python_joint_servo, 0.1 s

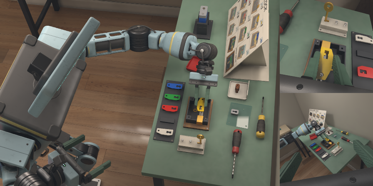R joints 104 63 -5 119 -67 79 9, 403 -263 1255, 54 79 -29, 82 -57 -1, 110. L joints 108 35 -62 59 -64 82 -70, 660 192 910, 2 -77 -64, -100 -2 -1, 27. Torso joints 324. Base. Camera 765 -792 2355, -20 55 -81, 97 22 -9
right.servo_j([1.819, 1.101, -0.088, 2.074, -1.166, 1.380, 0.162])
right.gripper.move(0.110)
left.servo_j([1.887, 0.617, -1.078, 1.030, -1.112, 1.423, -1.216])
left.gripper.move(0.027)
torso.move(0.324)
base.move(0.000, 0.000, 0.000)

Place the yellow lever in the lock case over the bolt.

left.servo_j([1.887, 0.614, -1.083, 1.029, -1.121, 1.415, -1.209])
left.gripper.move(0.000)
